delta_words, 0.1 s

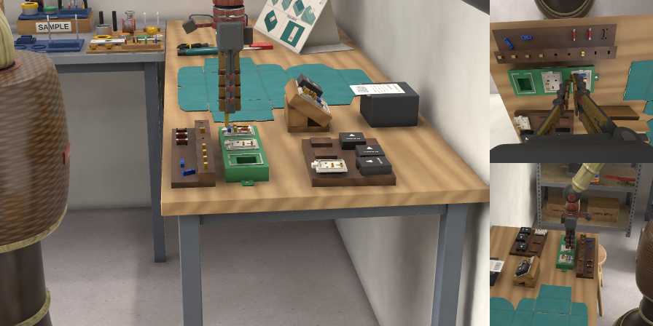R -35 499 1634, 0 100 1, -8 -1 100, 6. Base. Camera 603, 0 36 93, 100 1 0

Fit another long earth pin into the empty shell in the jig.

R right 29 down 2 near 34 tipnear 1 close 6 B500500500
